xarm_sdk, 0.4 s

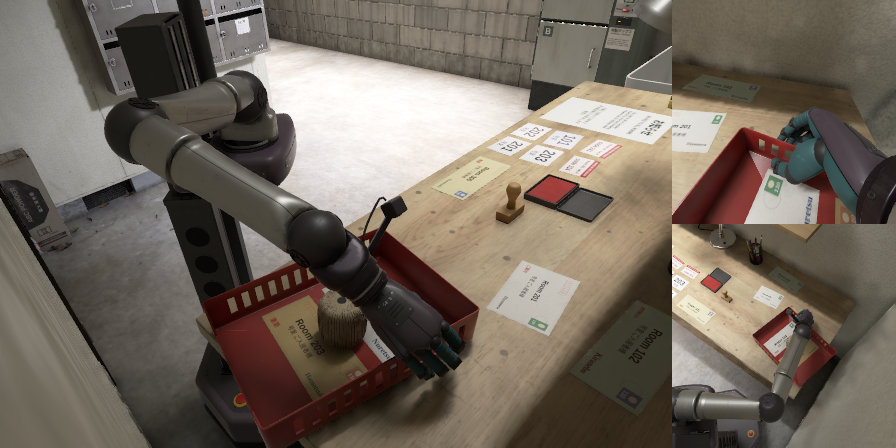R 437 -554 40, 43 25 -87, 57 -82 5, 24, tips 15 25 123, 21 63 125, 4 65 125, -12 65 122, -28 67 109. Camera 346 -985 554, -8 82 -57, 100 4 -8
arm.set_servo_cartesian([436.6, -553.7, 40.0, 176.7, -29.9, 36.5])
arm.set_gripper_position(213)
arm.move_thumb(15.4, 25.0, 123.4)
arm.move_index(21.3, 63.1, 124.9)
arm.move_middle(4.0, 65.0, 124.9)
arm.move_ring(-12.5, 64.8, 121.8)
arm.move_little(-28.1, 67.4, 109.4)

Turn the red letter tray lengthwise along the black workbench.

arm.set_servo_cartesian([436.6, -553.7, 40.2, 176.7, -29.9, 36.5])
arm.set_gripper_position(116)
arm.move_thumb(15.4, 31.4, 123.6)
arm.move_index(21.3, 59.2, 125.2)
arm.move_middle(4.0, 59.6, 125.2)
arm.move_ring(-12.5, 58.9, 121.8)
arm.move_little(-27.0, 61.0, 109.4)
